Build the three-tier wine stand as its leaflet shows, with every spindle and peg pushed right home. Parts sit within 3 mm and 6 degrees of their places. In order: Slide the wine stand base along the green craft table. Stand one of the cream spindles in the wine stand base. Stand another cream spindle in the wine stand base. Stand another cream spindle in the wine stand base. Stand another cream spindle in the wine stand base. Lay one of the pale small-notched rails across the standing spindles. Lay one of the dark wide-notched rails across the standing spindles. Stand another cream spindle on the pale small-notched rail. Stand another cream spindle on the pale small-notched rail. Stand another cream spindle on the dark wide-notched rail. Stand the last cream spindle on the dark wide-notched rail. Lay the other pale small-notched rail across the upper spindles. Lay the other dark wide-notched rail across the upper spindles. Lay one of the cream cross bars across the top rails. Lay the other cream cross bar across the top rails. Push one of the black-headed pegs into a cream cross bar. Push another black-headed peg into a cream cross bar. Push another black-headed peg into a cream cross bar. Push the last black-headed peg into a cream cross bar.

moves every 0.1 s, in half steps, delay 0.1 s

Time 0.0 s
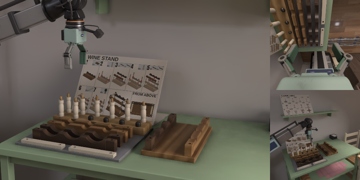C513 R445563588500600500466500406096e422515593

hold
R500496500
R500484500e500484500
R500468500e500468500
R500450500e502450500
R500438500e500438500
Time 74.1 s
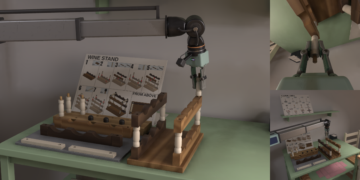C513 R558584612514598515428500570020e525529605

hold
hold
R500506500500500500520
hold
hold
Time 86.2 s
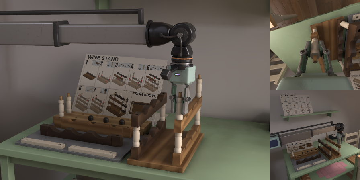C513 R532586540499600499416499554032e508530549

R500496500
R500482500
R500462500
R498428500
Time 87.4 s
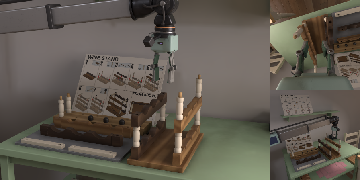C513 R517565554499600499415500553040e494511562

R403530594500498500500
R403530592
R405530592502498500500
R405528592502498500500
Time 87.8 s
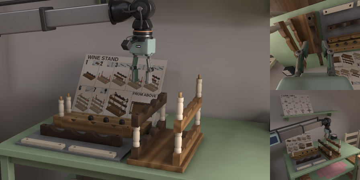C513 R501570570500600499414500552040e477516577

R405528594
R403528594500496500500
R403530592
R403530592
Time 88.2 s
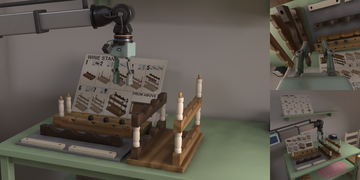C513 R482575588500600499414500550040e456521595

R403530592502498500500
R403530594
R403528594501498502500
R405528594
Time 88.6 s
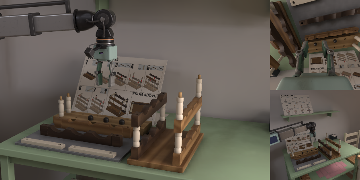C513 R466580604500600500413500549040e439526609

R405528594500498500500
R403530592500498500500
R403530592
R403530592502496500500
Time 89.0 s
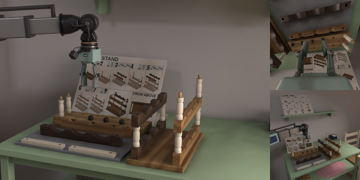C513 R450585620500600499413500548040e423530623

R405528592
R403528592
R405528592502498500500
R409534587
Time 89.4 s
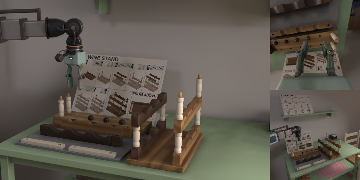C513 R435590634500600500412500547040e411534633

R419538579
R441542558500498500500
R462538536
R482528516
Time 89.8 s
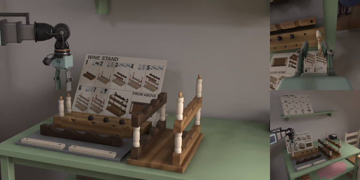C513 R421597649500600499411500546040e395540645

hold
R500504502
hold
hold
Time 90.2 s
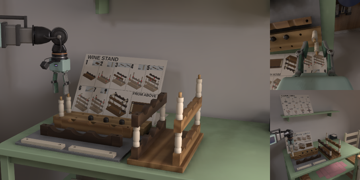C513 R419599650500600500411500546040e395542645

R500504500
R500522498
R500546498502500500500
R500570498
R500584498
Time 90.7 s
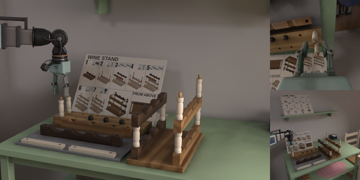C513 R419604650500600500411500546040e395547645

R498580500
R498566500
R500540500
R500520500
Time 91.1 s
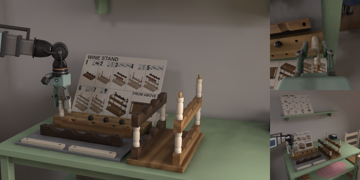C513 R419617650500600501411499546040e395557645

hold
hold
hold
R500500500500500500460
hold
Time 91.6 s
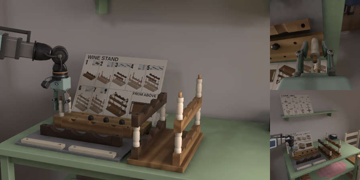C513 R419619650500600501411500546040e395557645

hold
hold
hold
hold
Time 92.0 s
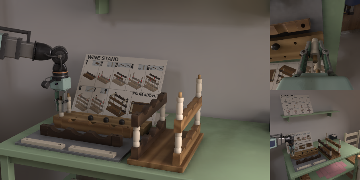C513 R419619650500600501411500546020e395557645

R500490500
R500472500
R513450497
R537432493
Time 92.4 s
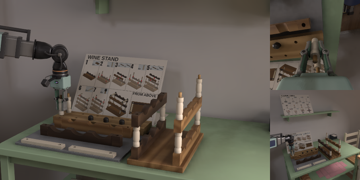C513 R419615650500600501411500546020e395554644

R568430484500498500500
R596438478500496500500
R616448473500494500500
R626456471
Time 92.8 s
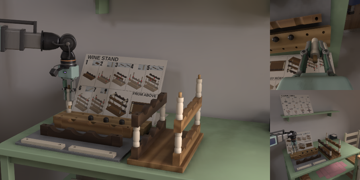C513 R431605647500600501411500545020e404547643

R629460468500496500500
R627460467500496500500
R627460467500496500500
R627458469498496500500
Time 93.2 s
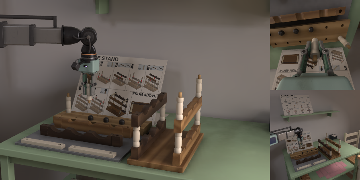C513 R453597642499600501409499542020e425541639

R627458469498496500500
R627460469
R627460469500496500500
R627460469500496498500
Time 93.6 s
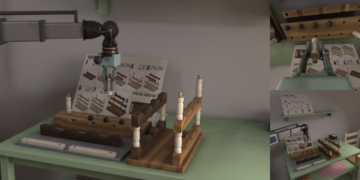C513 R477589636499600500408499540020e453533634

R627460467500496498500
R627458469500496498500
R627458469500496500500
R627458469500496500500
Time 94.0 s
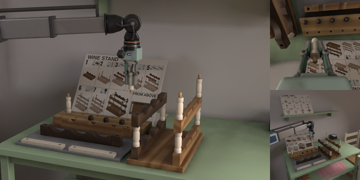C513 R499582630500600501407499538020e474527629

R625464469500496500500
R623468470
R603482476500496500500
R575502481
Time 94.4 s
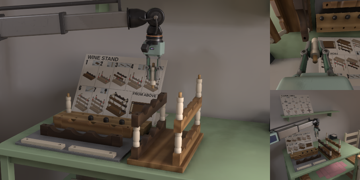C513 R517577625499600501407499536020e490523625

R542514490
R520514495
hold
hold
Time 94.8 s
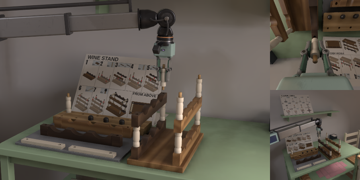C513 R525579623499600501406499535020e501524623

hold
R500508502
R500516502
R500522502
R500524500
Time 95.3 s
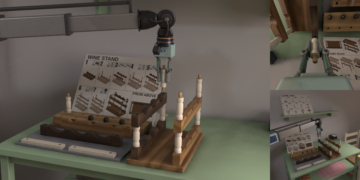C513 R525580624499600501406499535020e500525623

R500524500
R500524500
R500522500
R498520500
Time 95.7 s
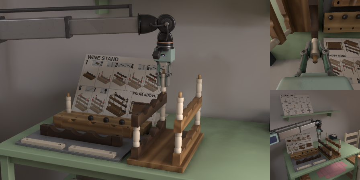C513 R525584624499600501406499535020e500528623

hold
R500506500
hold
R500506500500500500500
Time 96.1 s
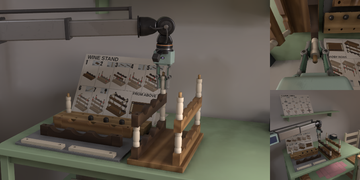C513 R525586624500600501406499535020e500530623

hold
hold
R502500500
hold
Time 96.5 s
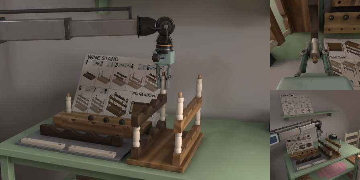C513 R525586624500600501406500535020e500530623

hold
hold
R500500500500500500520
hold
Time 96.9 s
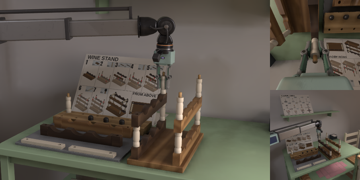C513 R525586624500600501406499535020e500530623

hold
hold
hold
R500488500
R500470500
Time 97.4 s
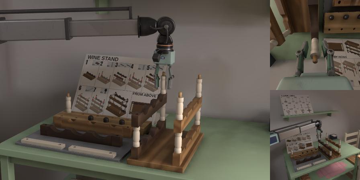C513 R525586624500600501406499535040e500530623

R498440500
R498410500
R480400507
R453404517502498499500
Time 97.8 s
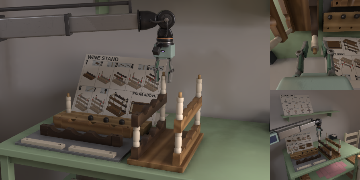C513 R525578624500600501406499535040e500523623

R420438532505498497500
R395474540507498498500
R381510547507498498500
R379528549507496498500
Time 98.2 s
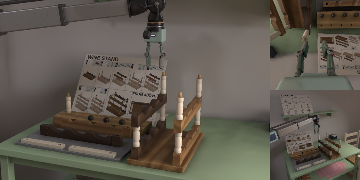C513 R514565628501600503406500534040e489512626

R379536549506496499500
R379540547506496499500
R379542547506498499500
R379542549507498498500
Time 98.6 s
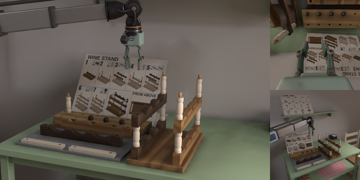C513 R493571636502600507405500532040e467517631

R379540549507496498500
R379540547507496498500
R379540547507496498500
R379540549508498500500
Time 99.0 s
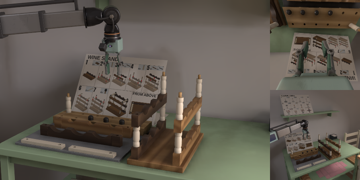C513 R470579646504599511405500530040e440525638

R379540549506498499500
R381540547506498499500
R379540549507496498500
R379542547507496498500
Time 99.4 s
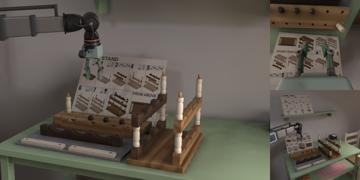C513 R452585653504599514404500529040e425530642

R384542546507496498500
R393544542506498499500
R415548535506498499500
R443548521
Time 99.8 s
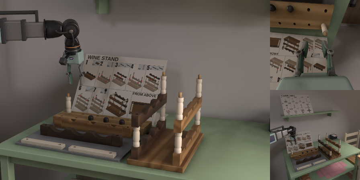C513 R430593662505598518404500527040e401538647

R470536511
hold
hold
hold
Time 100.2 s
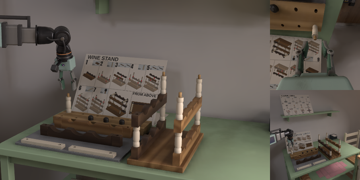C513 R425599664506598520404500527040e397542647

R500522500
R499546498501500502500
R499572498
R500582498
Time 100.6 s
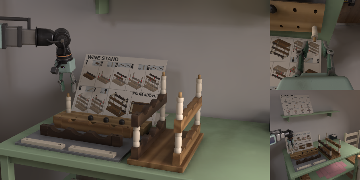C513 R424602664505598520404500527040e397545647

R500578500
R500564500
R500540500
R500520500
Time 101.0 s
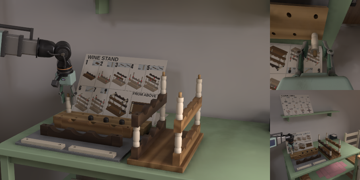C513 R425615664504598520404499527040e398555647

hold
hold
hold
R500500500500500500460
hold
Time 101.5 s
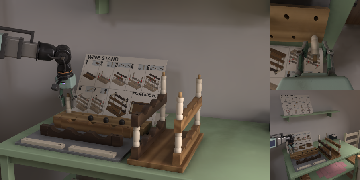C513 R425618664505598520404499527040e398557647

hold
hold
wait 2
R500496500
R500480500
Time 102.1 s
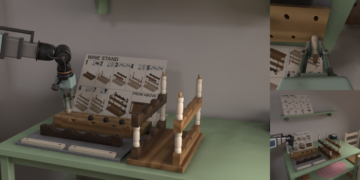C513 R425618664505598520404499527020e398557647

R503462497
R513442479
R529432456500498500500
R549436428
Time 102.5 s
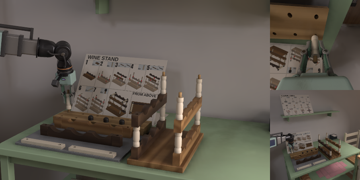C513 R426611662505598520404499527020e400551644

R564450409500496500500
R571460396
R574466391500496500500
R574466391
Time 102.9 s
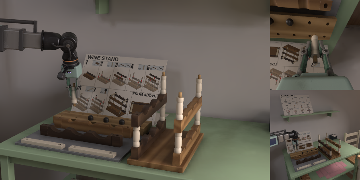C513 R436602647504598521403499525020e410544631

R575466389498496500500
R575466389
R573468388498496500500
R575468389
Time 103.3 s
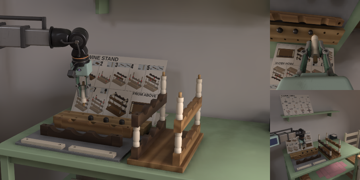C513 R449596628504598521403499523020e423539615

R574468391500496500500
R574468391
R574466391500496500500
R575466389
